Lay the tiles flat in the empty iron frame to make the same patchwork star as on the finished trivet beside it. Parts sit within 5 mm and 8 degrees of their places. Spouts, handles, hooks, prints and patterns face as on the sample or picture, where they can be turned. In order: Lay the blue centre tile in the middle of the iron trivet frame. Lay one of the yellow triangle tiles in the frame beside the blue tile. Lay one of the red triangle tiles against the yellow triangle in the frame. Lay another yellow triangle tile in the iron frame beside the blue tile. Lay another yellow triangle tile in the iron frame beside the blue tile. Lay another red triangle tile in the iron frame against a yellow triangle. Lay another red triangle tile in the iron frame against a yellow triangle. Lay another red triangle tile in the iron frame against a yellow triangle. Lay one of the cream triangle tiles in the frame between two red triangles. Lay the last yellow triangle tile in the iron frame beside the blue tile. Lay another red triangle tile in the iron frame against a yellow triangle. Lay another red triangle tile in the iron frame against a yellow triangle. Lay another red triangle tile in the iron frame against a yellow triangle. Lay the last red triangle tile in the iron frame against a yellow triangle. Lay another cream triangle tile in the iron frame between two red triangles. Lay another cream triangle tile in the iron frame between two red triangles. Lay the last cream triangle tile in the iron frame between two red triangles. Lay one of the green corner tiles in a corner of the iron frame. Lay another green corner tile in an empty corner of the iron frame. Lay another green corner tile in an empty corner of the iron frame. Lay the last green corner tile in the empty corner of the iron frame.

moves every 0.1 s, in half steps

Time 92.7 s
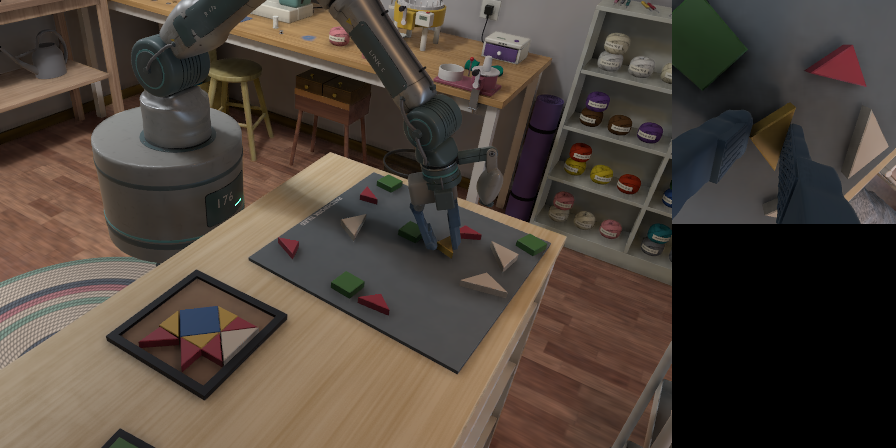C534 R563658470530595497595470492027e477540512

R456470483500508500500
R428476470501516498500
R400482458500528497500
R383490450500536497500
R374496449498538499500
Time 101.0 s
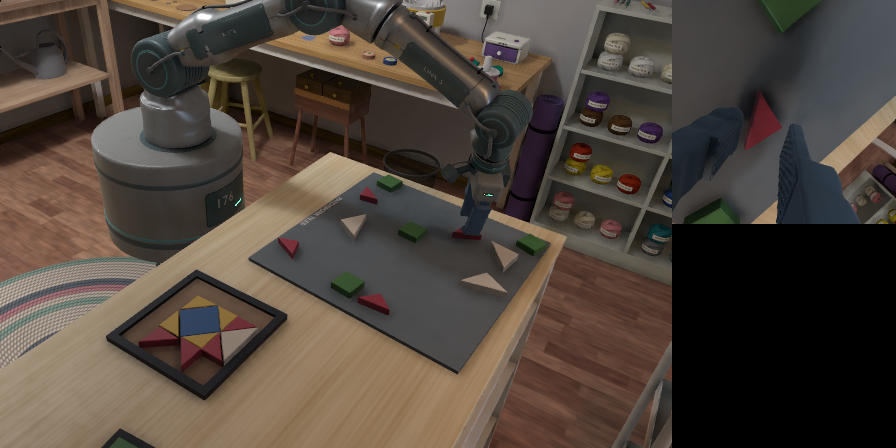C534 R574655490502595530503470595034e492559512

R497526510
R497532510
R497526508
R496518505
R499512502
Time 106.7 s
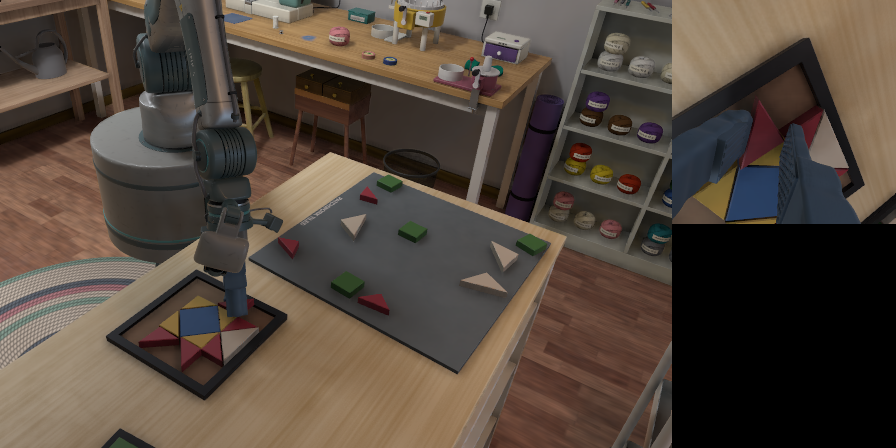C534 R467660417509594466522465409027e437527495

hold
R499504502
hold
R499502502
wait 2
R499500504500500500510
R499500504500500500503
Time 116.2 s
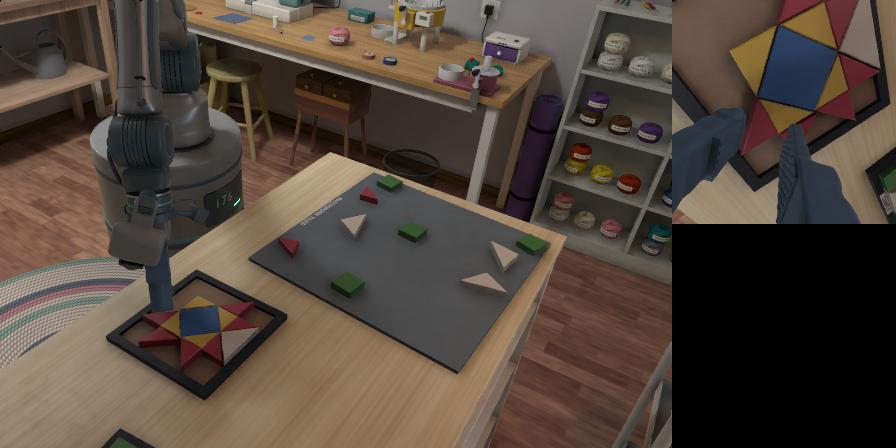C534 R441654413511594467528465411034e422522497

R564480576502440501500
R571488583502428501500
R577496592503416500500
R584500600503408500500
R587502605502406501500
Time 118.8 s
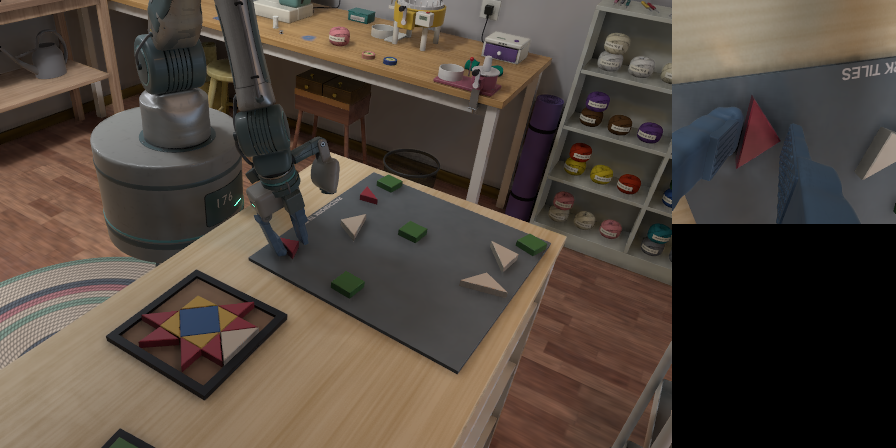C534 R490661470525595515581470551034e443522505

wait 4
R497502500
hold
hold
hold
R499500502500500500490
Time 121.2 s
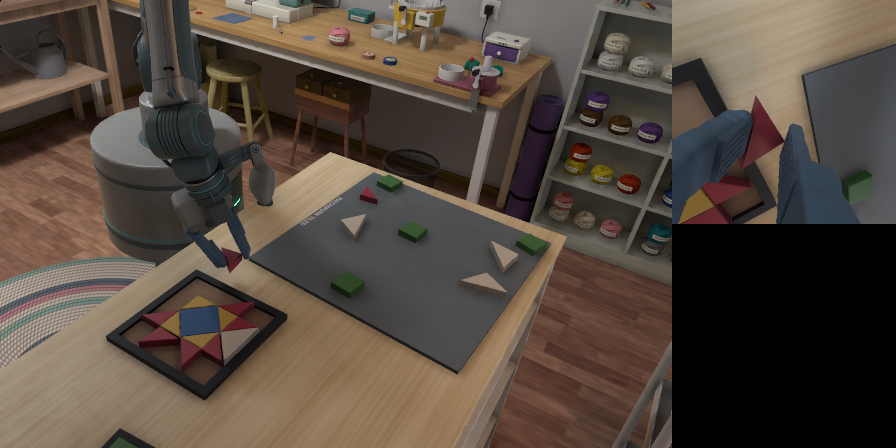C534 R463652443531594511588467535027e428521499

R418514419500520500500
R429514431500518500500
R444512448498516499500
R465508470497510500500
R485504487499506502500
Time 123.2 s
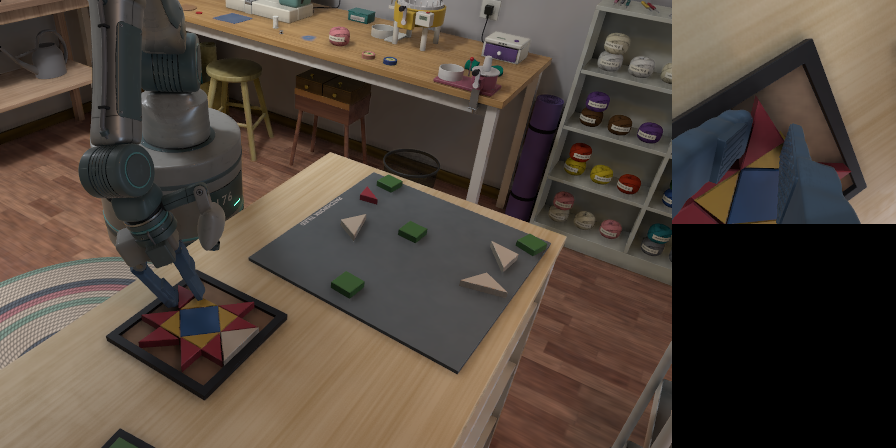C534 R449661428534594508591465522027e419530486

hold
R500502503500500500510
R500502503500500500503
R498500503
R498490503
R499478504
R504468508500498500500
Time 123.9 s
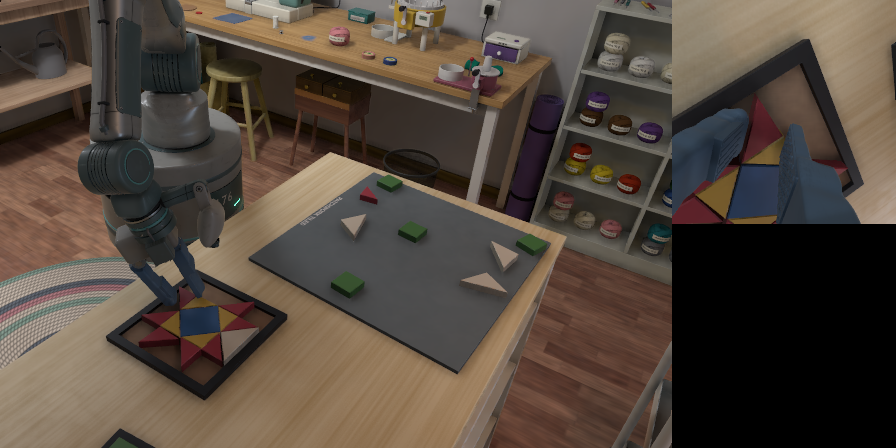C534 R449659428534594508591465522030e419529487

R511466515500494500504
R525470533500476500500
R542474558500456500500
R562482579499430502500
R574488593499408502500
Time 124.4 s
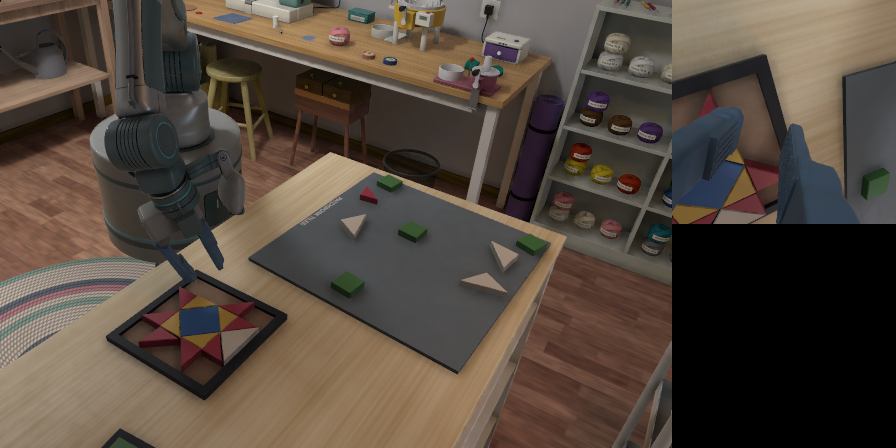C534 R458651439530594517580466549034e424524494

R579494599502396501500
R578498600502394501500
R578500600500394500500
R578500600500396500500
R579500599500396500500
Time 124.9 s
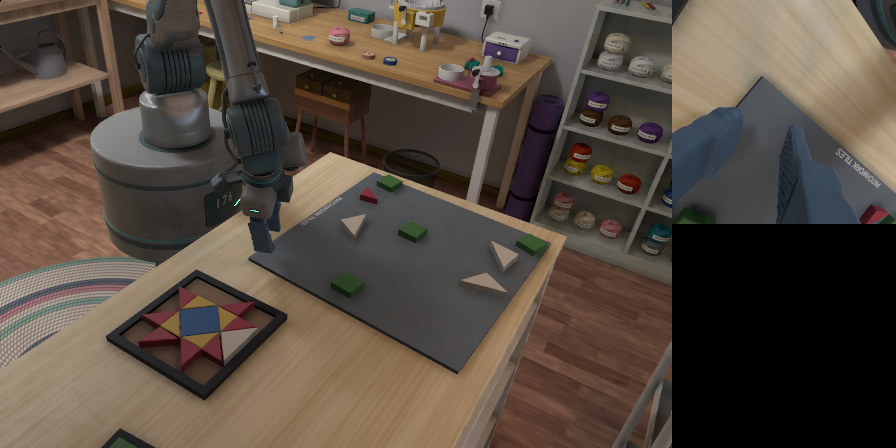C534 R479651465502595532506468594034e442523503

R579500599500396500500
R579502599500396497500
R579502599500396497500
R579504599500396497500
R581508600500396497500
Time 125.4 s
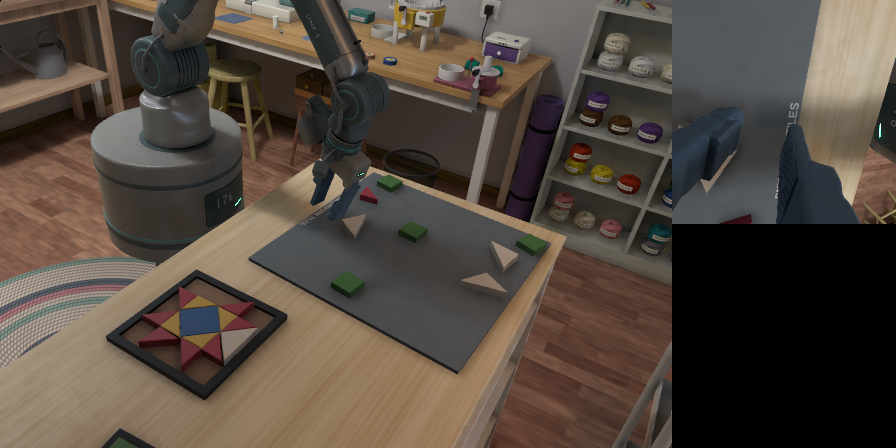C534 R498651488478595521432469566034e460523519

R579512599501396498500
R577516595501398498500
R566518582502406497500
R554514566502416497500
R532510541502442497500
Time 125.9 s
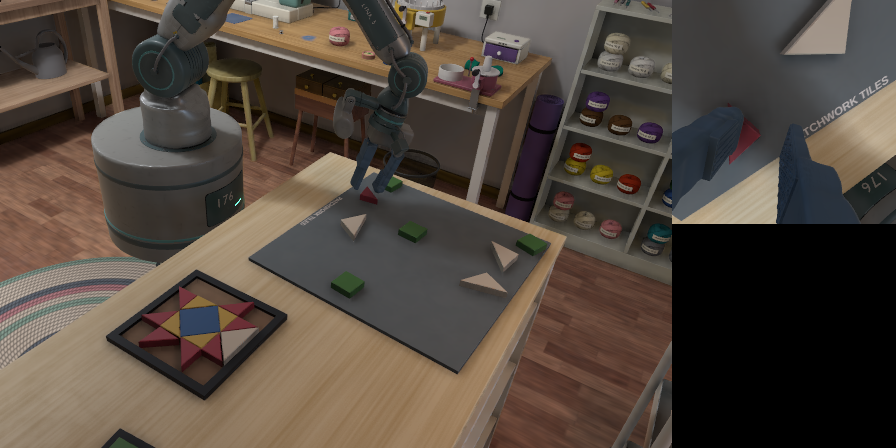C534 R519654514471595494407470479034e472526536

R516506519501468498500
R504504505501488498500
hold
hold
hold
hold
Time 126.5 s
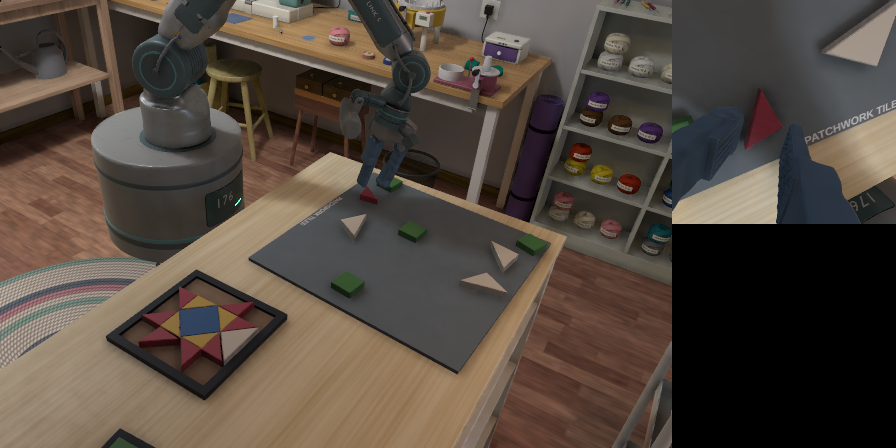C534 R521655517473596490411471465034e473526539

R497500498
R496500495
hold
hold
hold
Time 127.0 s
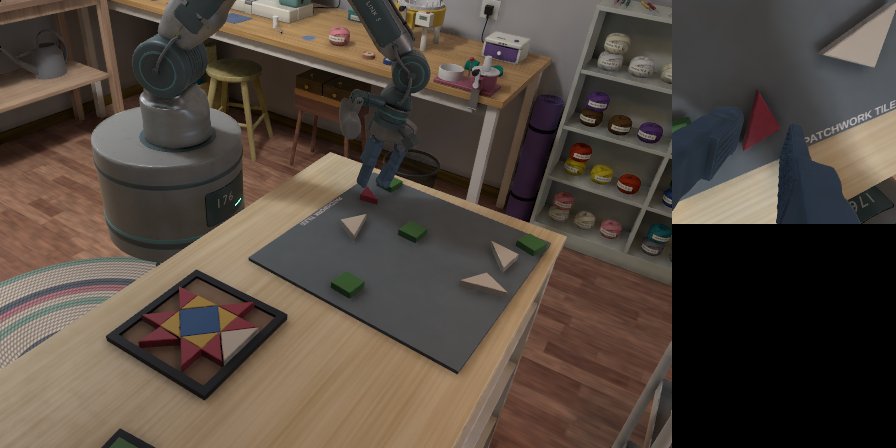C534 R521655517473596490411471465034e473526539

R494514498
R490526497
R490530497
R491526499
R494520498
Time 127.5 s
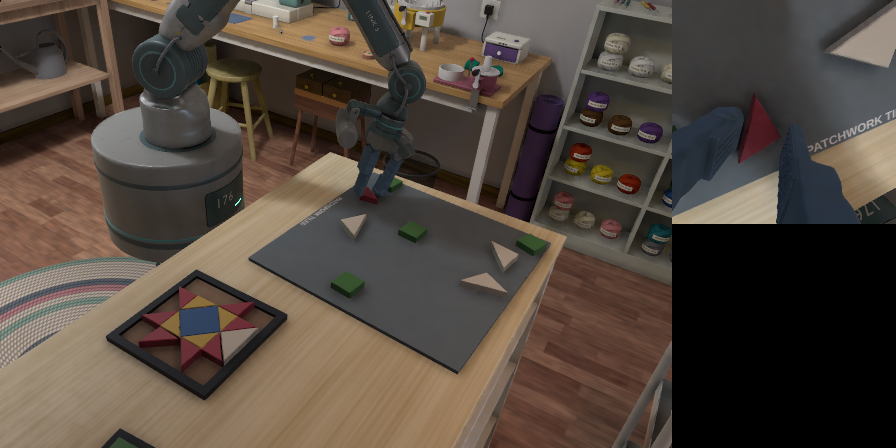C534 R520661516473596490411471465034e475528538

R497512498
R497506498
R497502500
hold
hold
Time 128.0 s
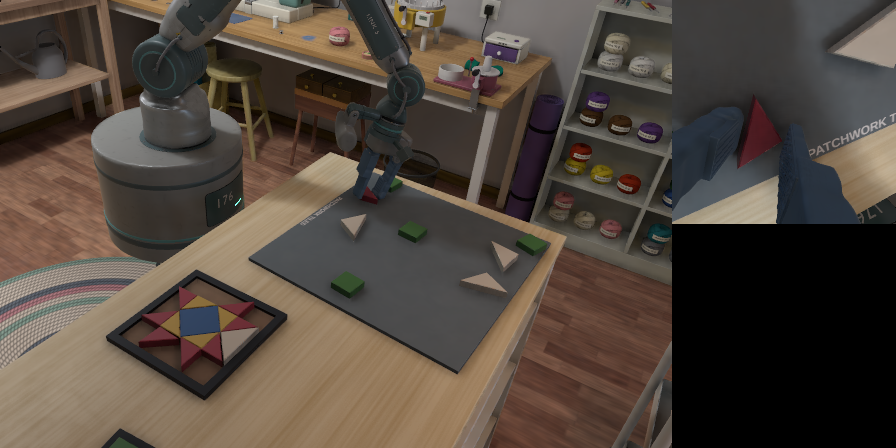C534 R519662516473596490411471465034e476529537

R498500499500500500490
hold
hold
hold
hold
R496490499
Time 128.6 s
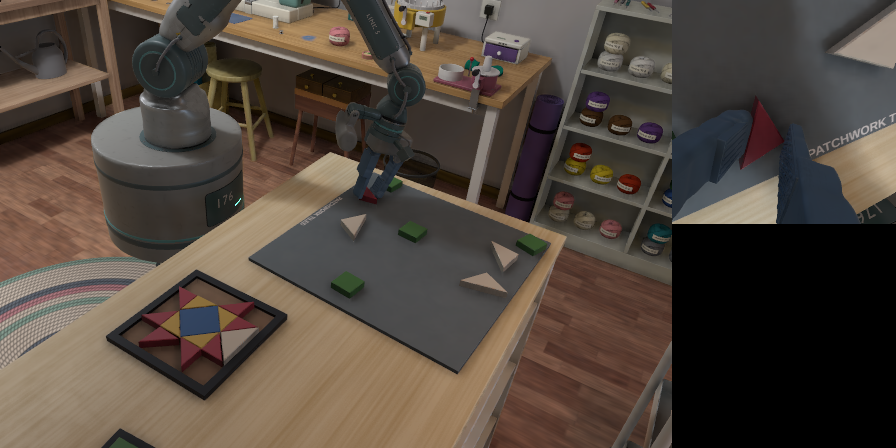C534 R520662516473596490411471465027e476529537

R497478498500500500496
R492470494
R486470485
R468472462500502500500
R448476438
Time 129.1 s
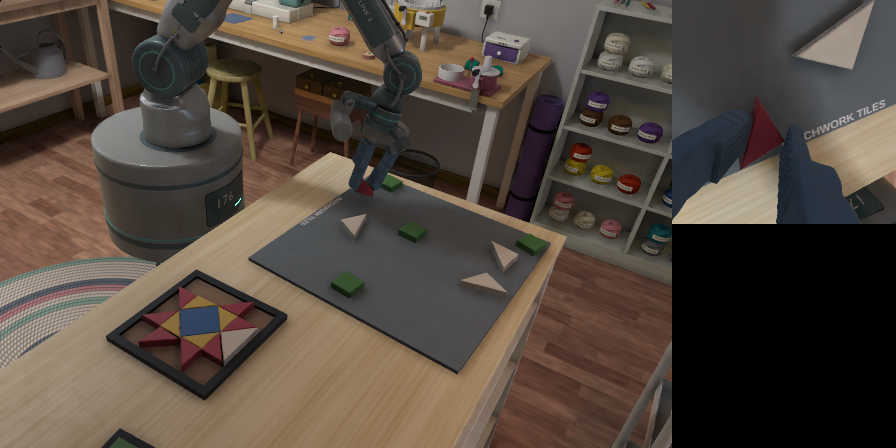C534 R515654511473596490411471466027e470525537

R429482414500504500500
R415488399499504502500
R411496391498504503500
R409500390498504503500
R409500390496504502500
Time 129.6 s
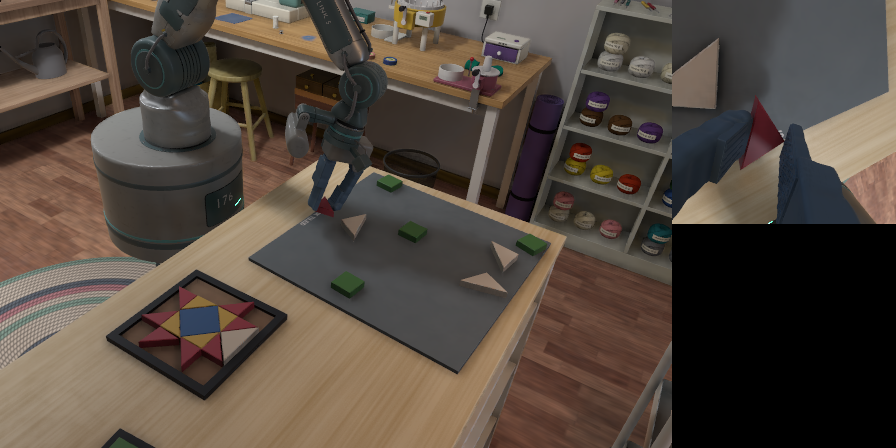C534 R494652484472596492409471470027e458520525

R409502390496504502500
R409502390498504503500
R409502390498504503500
R410504389499504502500
R411508391497504500500
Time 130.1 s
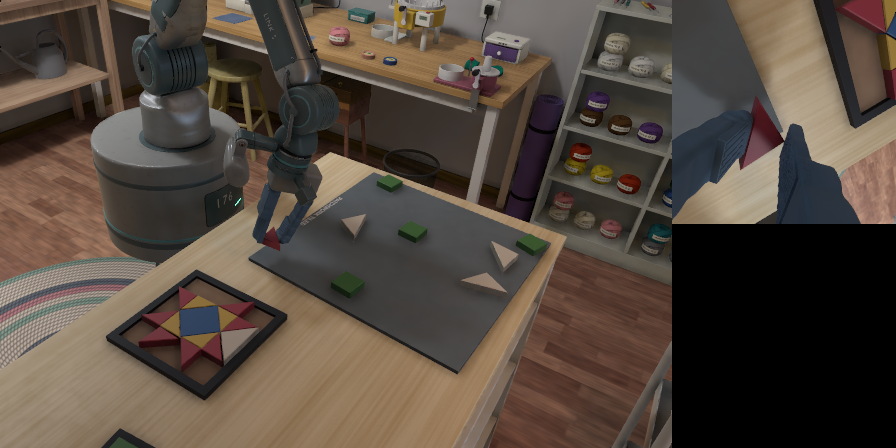C534 R470652455471595493408470473027e448521511

R412512390496504502500
R414514394498504503500
R425514406498504503500
R438514426
R461508452496502502500
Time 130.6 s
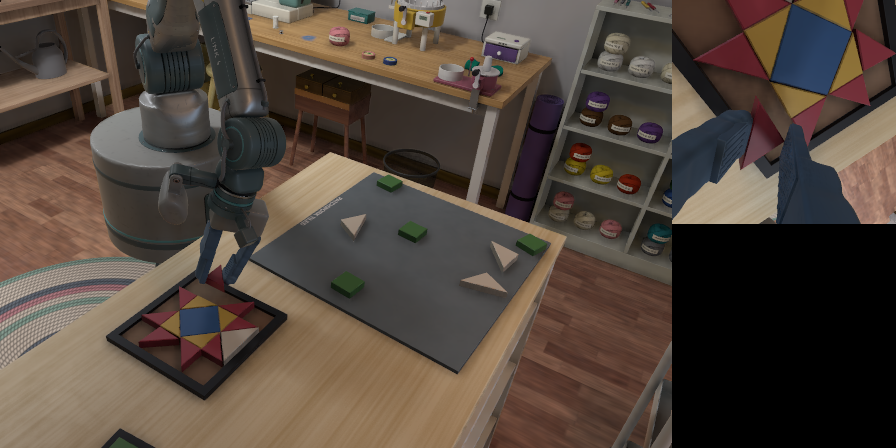C534 R452655432469595493408469476027e441527497

R480504476
R493502493
hold
hold
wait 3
R503500507
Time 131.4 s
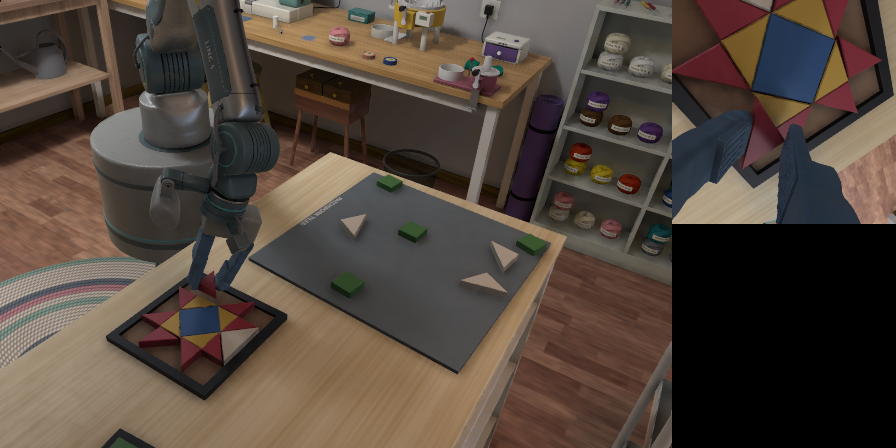C534 R449655428469595492408468477027e440528495

hold
hold
hold
R500510503499500502500
R502520504499500504500
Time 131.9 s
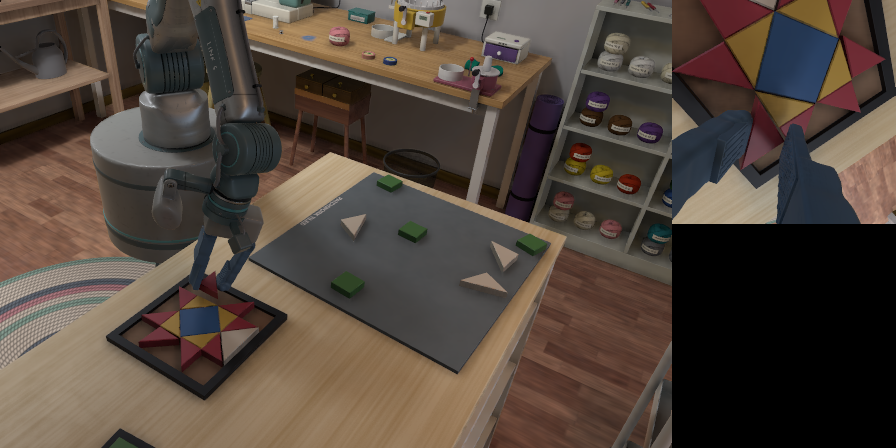C534 R450657429468594492408467478027e441528495

R502524504
R499520502499500502500
R496514499
R494508498
R496504499
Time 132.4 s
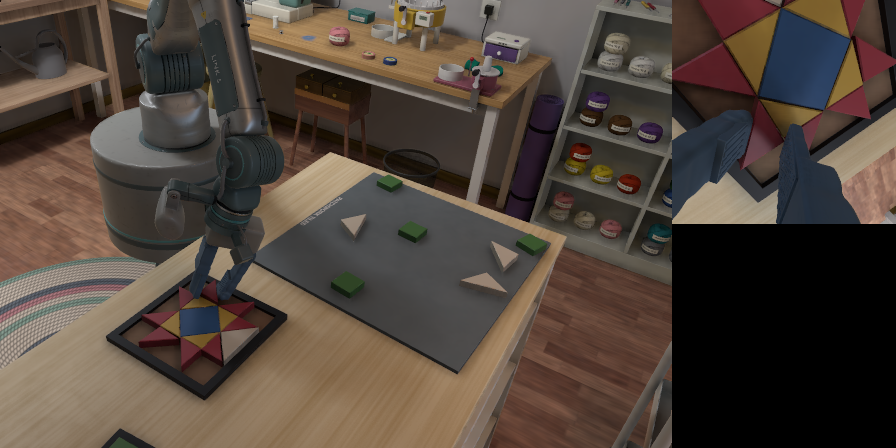C534 R450660429467594492409466478027e442530492

R498506503
R499506504
R499506502
hold
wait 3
R500502503500500500510
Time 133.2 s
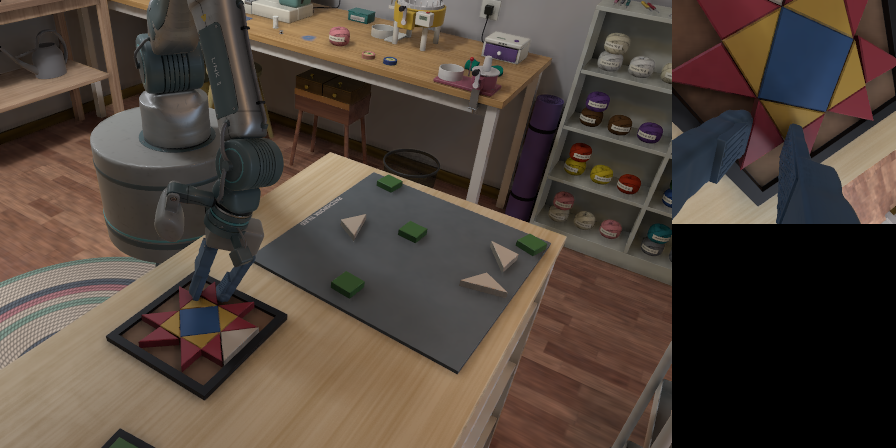C534 R450661429467594492409466478027e442531492

R500502503500500500504
R499500502
R499490502
R499476504
R504468508
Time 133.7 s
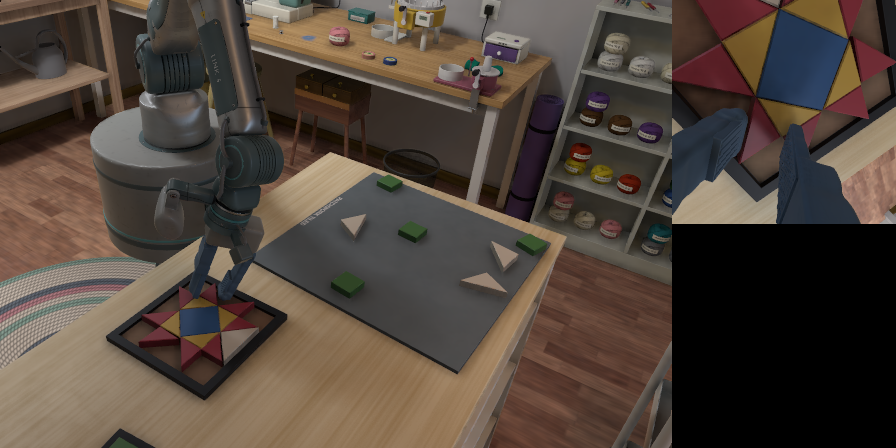C534 R450659429467594492409466478031e442530493

R513466517498502499516
R535468537500506497500
R557472561501512498500
R581482586501520496500
R595490601502526494500
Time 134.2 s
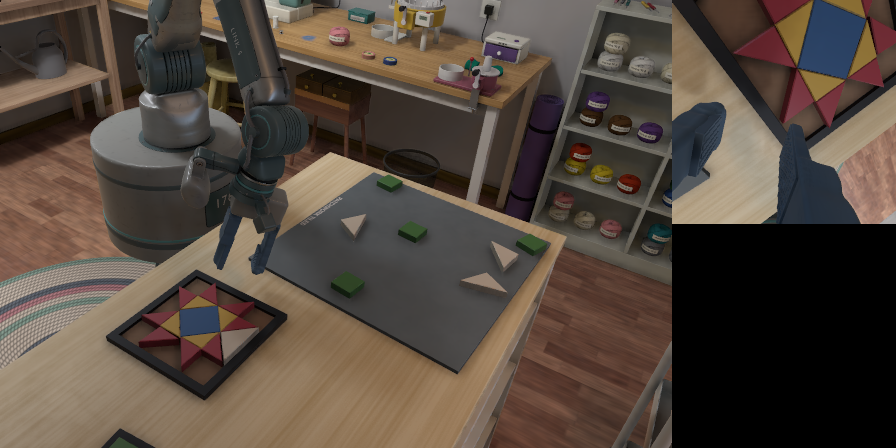C534 R461652440468595494407467486047e445525502

R601494607503528492500
R604500609501528491500
R605506608501528491500
R605508608501530491500
R605512608501530491500
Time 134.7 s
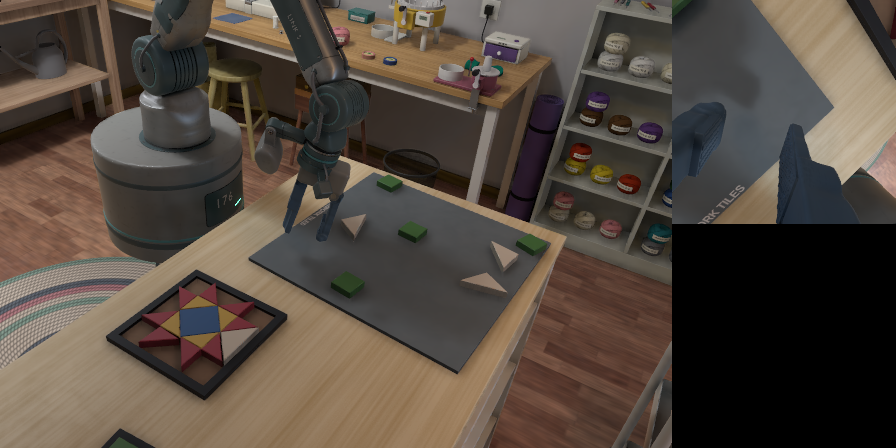C534 R486651465473596501404473507047e455523513

R602516605501528491500
R589518591501526491500
R572516574501524491500
R545512547500518493500
R522506524501510496500
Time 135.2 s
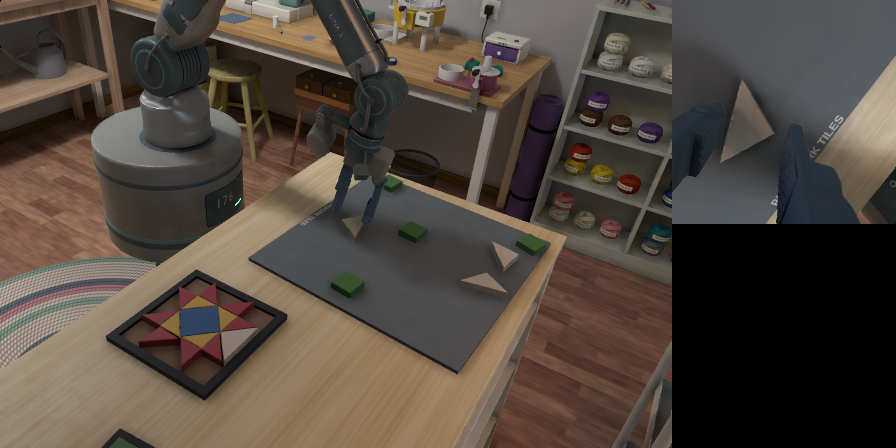C534 R509654489479598506407478529047e464525521

R507504507
R500502503501502498500
hold
hold
R498502499
hold
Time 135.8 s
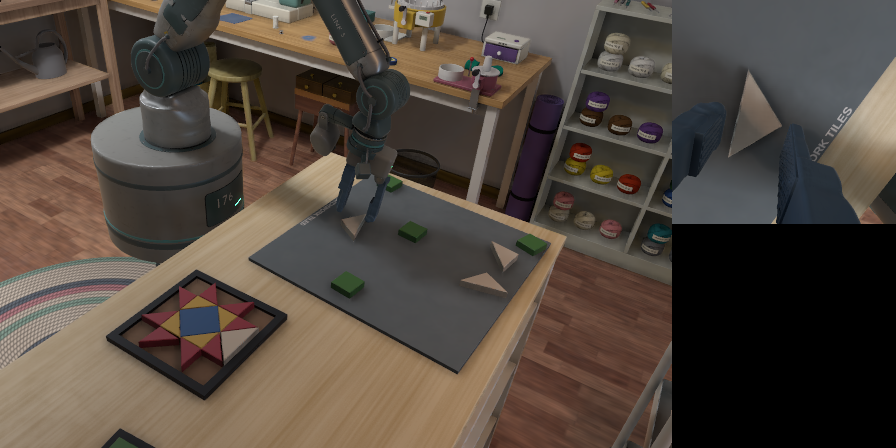C534 R510655491481598507407480532047e464525521

R497502498
R497502498
R497502498
hold
hold
hold
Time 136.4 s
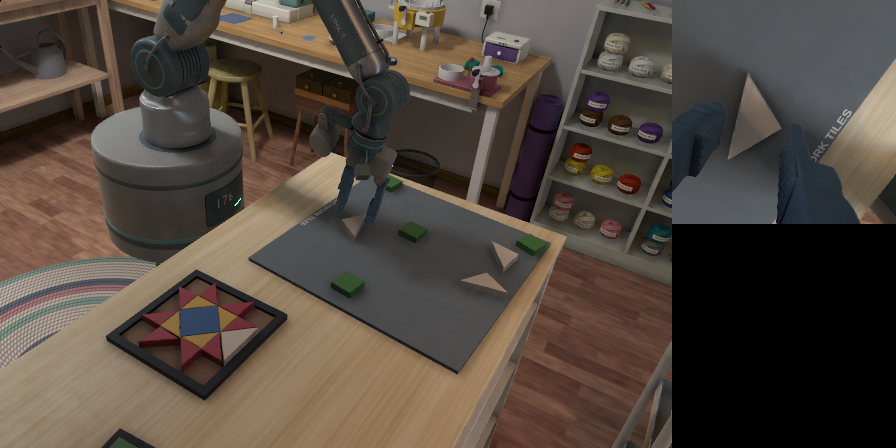C534 R510655490481598507407480532047e464525521

R496514502
R493526503
R490530503
R493526503
R496520502
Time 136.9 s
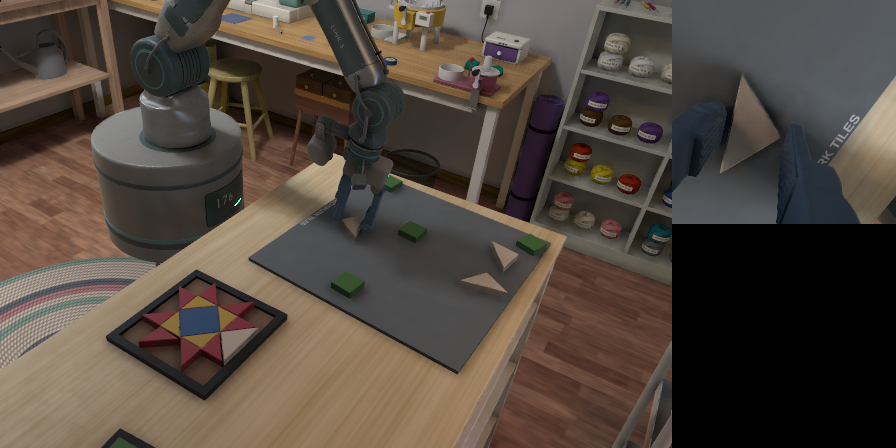C534 R509661491481598507407479532047e466527520

R497512500
R498506499
hold
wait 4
R498500503
hold
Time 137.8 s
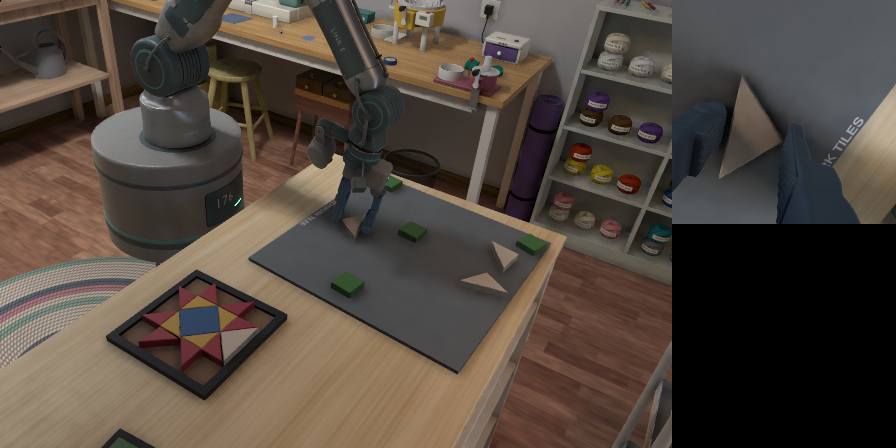C534 R509662491481598507407480532047e467528519

hold
hold
R498502499500500500490
hold
hold
hold
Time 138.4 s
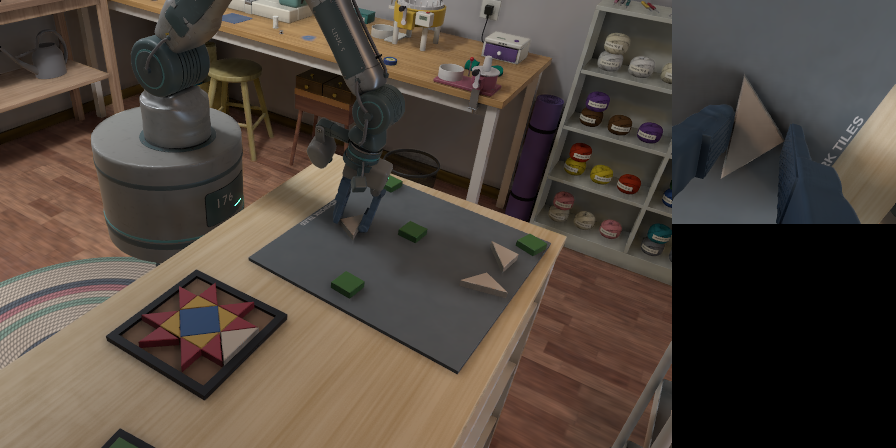C534 R509662491481598507407479532040e467528519

R497498500
R497490500
R497480500500500500496
R495472496
R488468486500504500500
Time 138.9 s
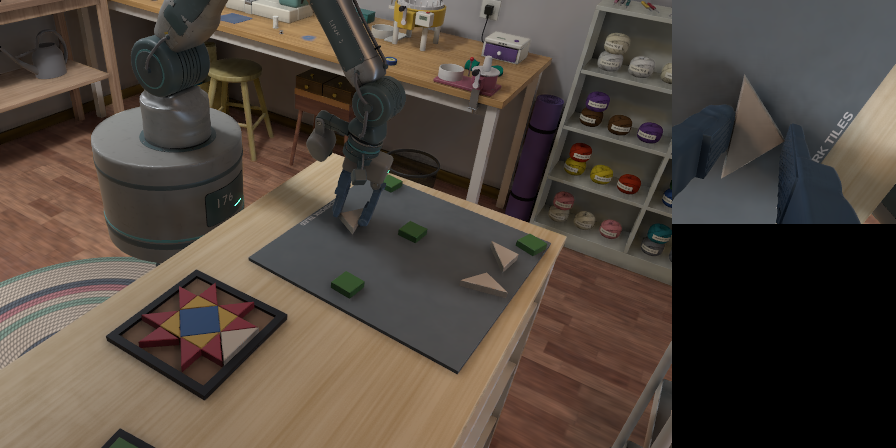C534 R509657490481598507408479532040e465526520

R472470463500514500500
R454476437500528500500
R436484414500544500500
R425490399502556501500
R419496393502562501500
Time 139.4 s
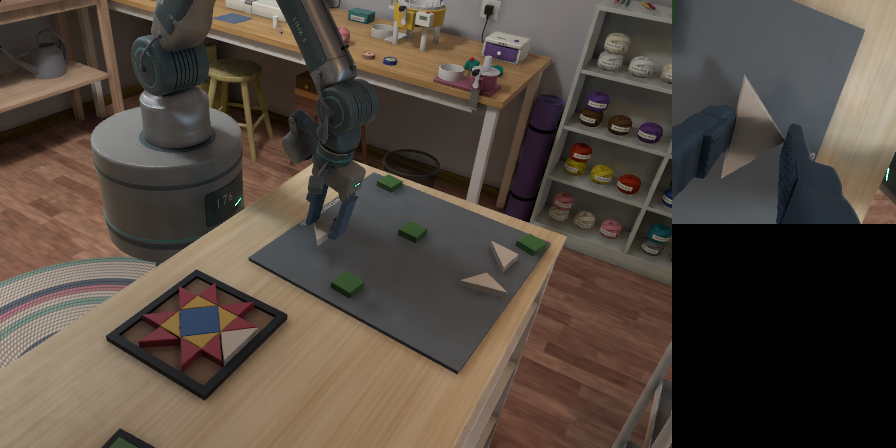C534 R494652470485598515425479562040e456524512

R421500391500564503500
R419502393500564503500
R421502391499564502500
R419502390499566502500
R421502391499566502500
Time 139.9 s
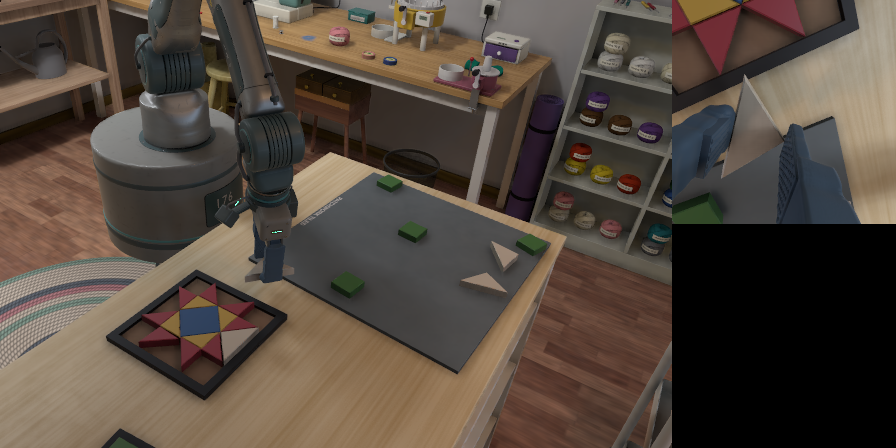C534 R474652440495597523473477593040e444529494

R421504391499564502500
R422506392499564502500
R421510394500564500500
R424514396500564500500
R434514411500558500500
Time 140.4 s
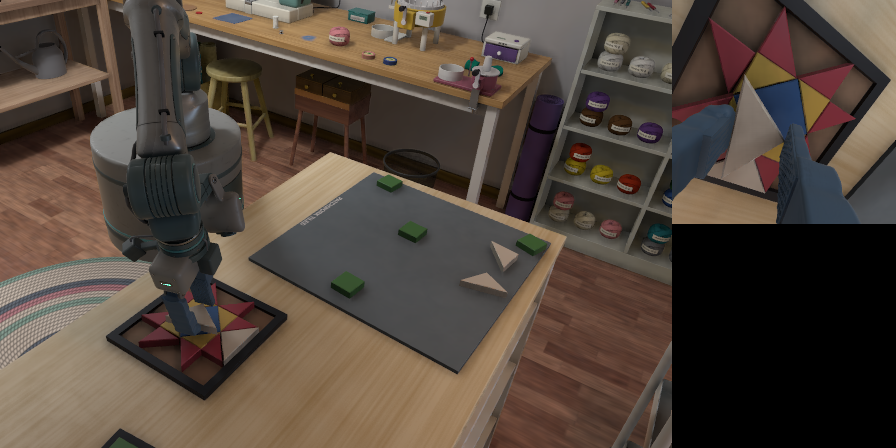C534 R453654412509597524529475592040e431540478

R448512428499552502500
R467506454497536500500
R484504478497520500500
hold
R499502502
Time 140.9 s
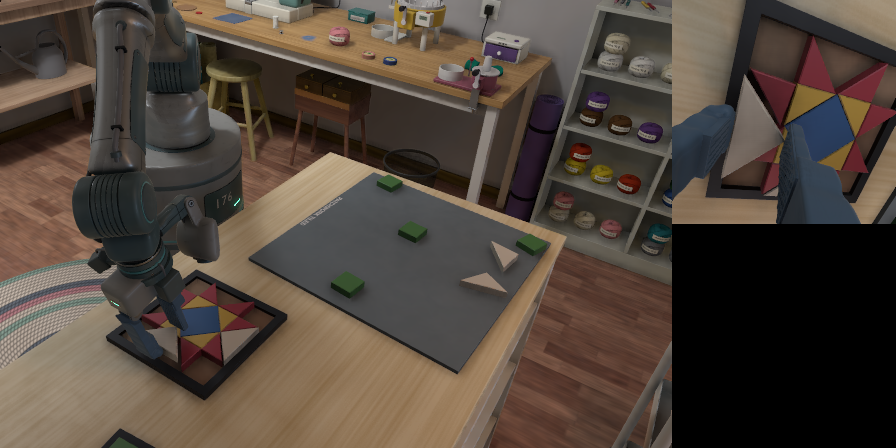C534 R447655403514597520550475583040e425546472

R499500502500500500500
hold
R500502503
R500510503
R500520503
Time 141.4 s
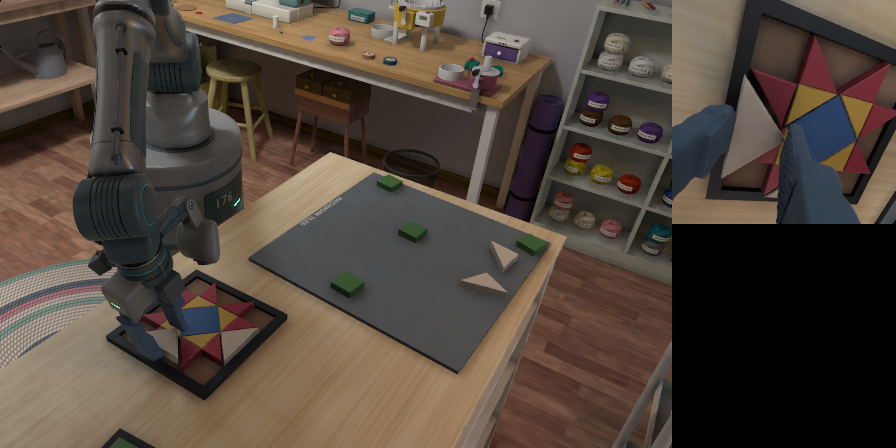C534 R447656403514597521550475583040e425546472

R499524504
R499522504
R500512507
R500506510
R500504510
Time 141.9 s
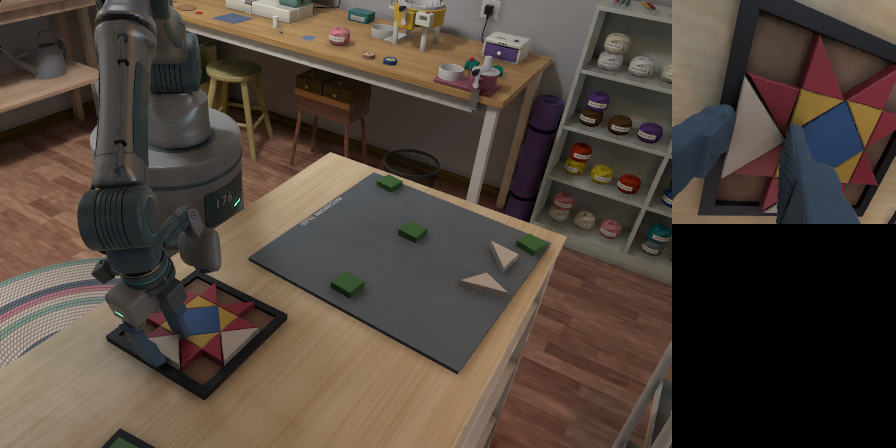C534 R447660404514597521550475583040e425548471

R500506507
R500506503
R499506502
hold
hold
hold
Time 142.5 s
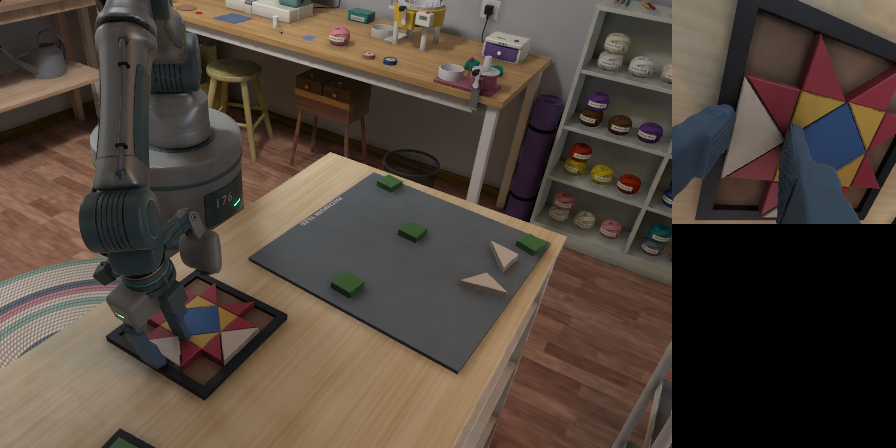C534 R447661404514597521550475583040e425548470

hold
R499500504
R501500506
hold
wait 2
R499500502500500500510
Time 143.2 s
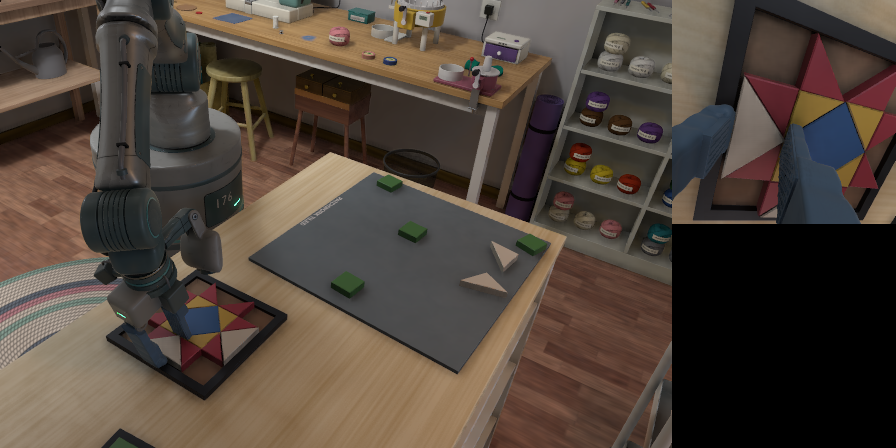C534 R447661404514597521550475583040e426548471

R499500502500500500503
R498494503
R498484503
R502474504
R508466506
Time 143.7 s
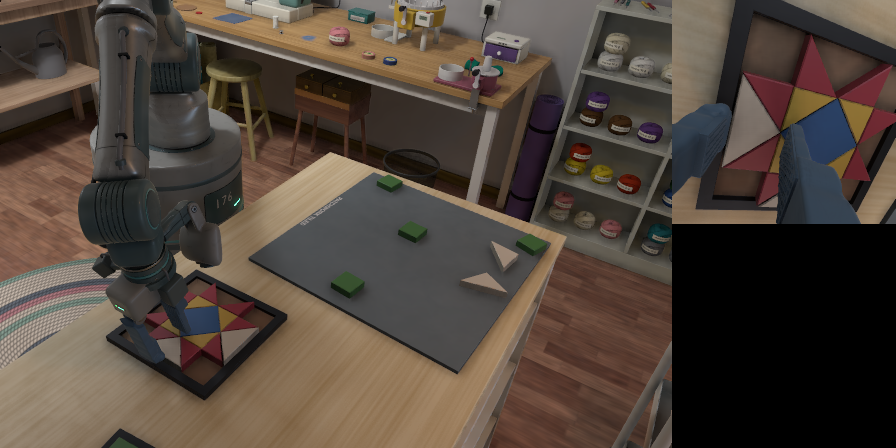C534 R448657405514597521550475583043e425546472

R529468514500500500506
R557472524500498500500
R588476536
R611484545500496500500
R623492549498496499500
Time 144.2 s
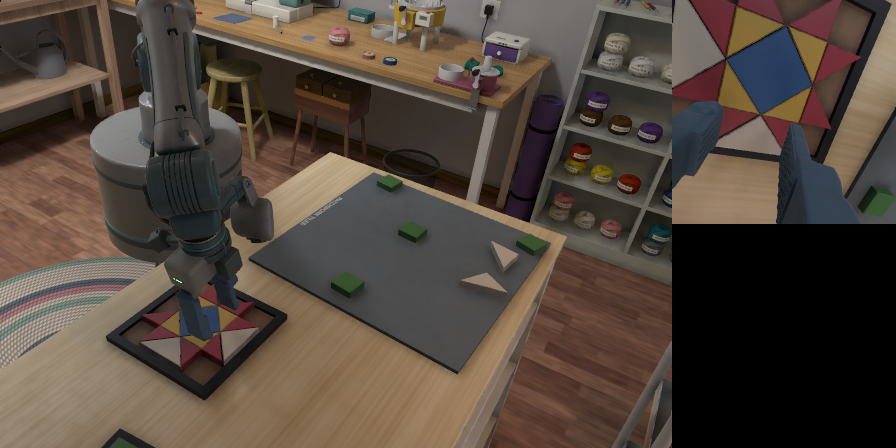C534 R468651412513597521548476584049e434541477

R627498549498494499500
R627498549
R629500551500496500500
R629500551500496500500
R629502551498494499500
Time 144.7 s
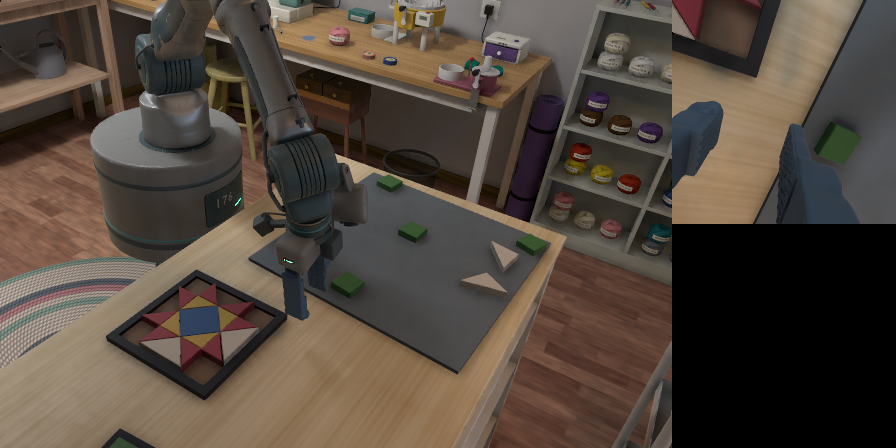C534 R499651424511597521545476586049e451542484

R627500549
R627500549498496499500
R627500549498496499500
R629500551498496499500
R629502551498496499500
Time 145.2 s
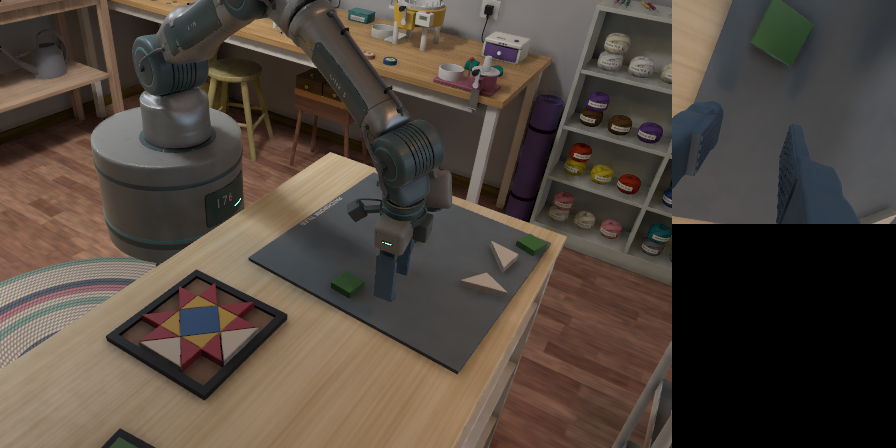C534 R536651438510598520541478588049e468550490

R627506549500496497500
R627510549500496497500
R627512549498494499500
R618514545
R598516538500496500500
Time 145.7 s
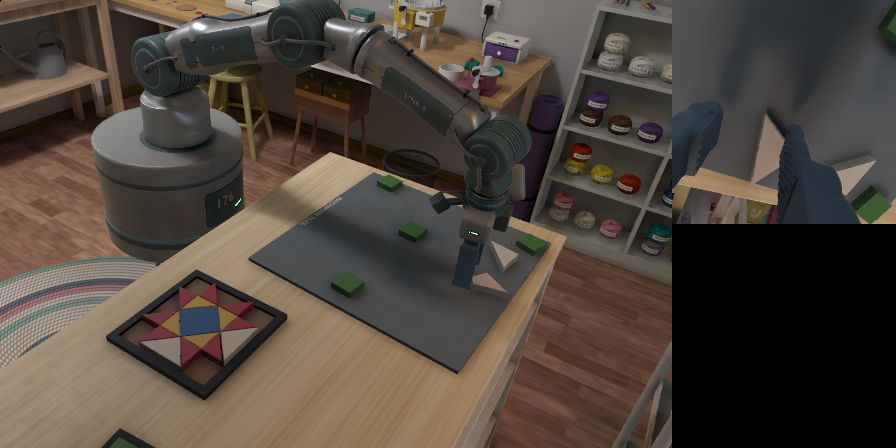C534 R569653451508598520538479590049e487569495

R569512527
R538508515500498497500
R513502507
hold
hold
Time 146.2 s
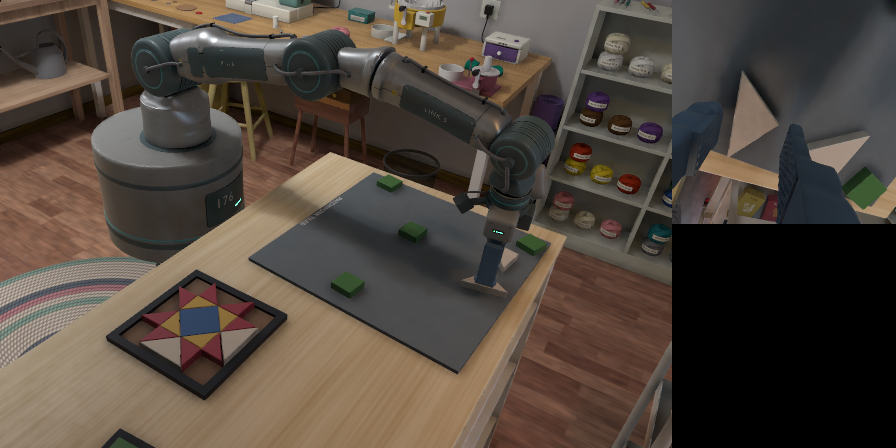C534 R577654454509598520536479591049e493583496

hold
hold
hold
R492502501
hold
hold
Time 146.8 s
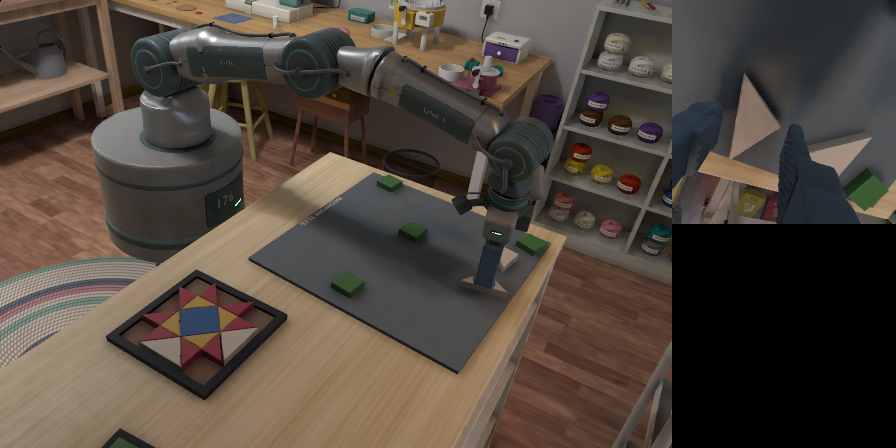C534 R577655454509598520536478591049e493582496

hold
R498514506
R499526509
R499530509
R497526508
R496520505
